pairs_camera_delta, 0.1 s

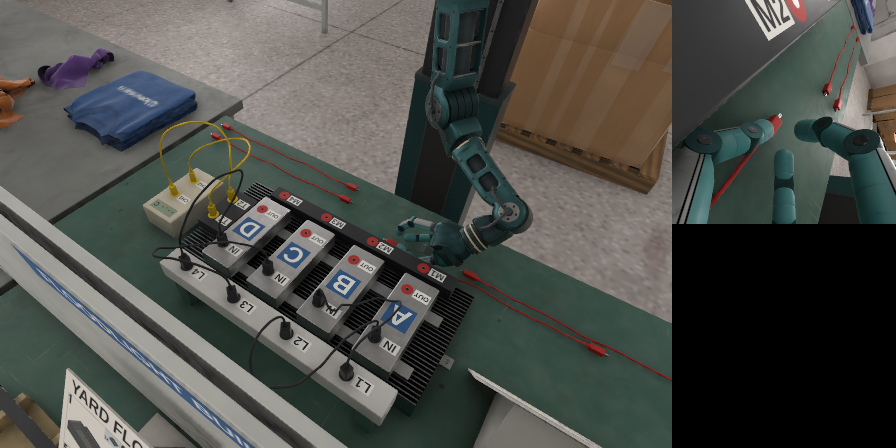R 157 35 956, -69 -5 72, 33 -91 25, 23, tips 0 -20 153, 17 10 152, -17 10 152. Base. Camera 769, 3 -67 -74

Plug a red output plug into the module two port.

position x=-5 y=+3 z=+7 rotation rx=-0.2 ry=+0.1 rz=+0.0 thumb thumb_x=+0 thumb_y=+0 thumb_z=+0 index index_x=+0 index_y=+1 index_z=+0 middle middle_x=+0 middle_y=+0 middle_z=+0 | base forward=+0 left=+0 turn_left=+0.0
